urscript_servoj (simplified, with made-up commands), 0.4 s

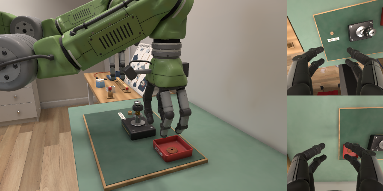R joints 14 -6 55 68 111 158 6, 492 -300 164, 0 0 -100, -1 100 0, 50, tips 18 -33 146, 18 33 146, -18 33 147, -18 -33 146. L joints -15 -15 79 49 119 149 -149, 486 91 195, 0 0 -100, -21 -98 0, 59, tips 18 38 147, 18 -38 147, -18 -38 147, -18 37 147. Torso joints 736. Base. Camera 296 -670 369, 35 88 -32, 93 -37 0
right: servoj([0.2417, -0.1062, 0.9571, 1.1889, 1.9304, 2.7653, 0.1081])
right: rq_move(154)
right: set_thumb([0.018, -0.033, 0.146])
right: set_index([0.018, 0.033, 0.146])
right: set_middle([-0.018, 0.033, 0.147])
right: set_ring([-0.018, -0.033, 0.146])
left: servoj([-0.2586, -0.2683, 1.3868, 0.8624, 2.0726, 2.6030, -2.5946])
left: rq_move(135)
left: set_thumb([0.018, 0.038, 0.147])
left: set_index([0.018, -0.038, 0.147])
left: set_middle([-0.018, -0.038, 0.147])
left: set_ring([-0.018, 0.037, 0.147])
set_torso([0.736])
set_base([0.000, 0.000, 0.0000])

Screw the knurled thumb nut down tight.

halt
